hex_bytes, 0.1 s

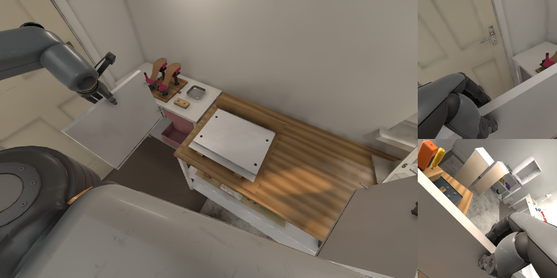R 517 393 38, -15 98 -12, 67 0 -75, 12, tips 17 37 123, 25 65 125, 6 65 125, -14 66 121. L -364 376 417, 12 97 22, 88 0 -48, 12, tips 17 -32 123, 25 -61 125, 6 -60 126, -14 -60 120. Base. Head 18 57. Camera 1476, 0 84 55, 100 0 0

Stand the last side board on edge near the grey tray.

82C90783B7EE80677BFFF800800800800800800800800800800800800800800800800800800FFF800800800800800800800800800800800800800800800800800
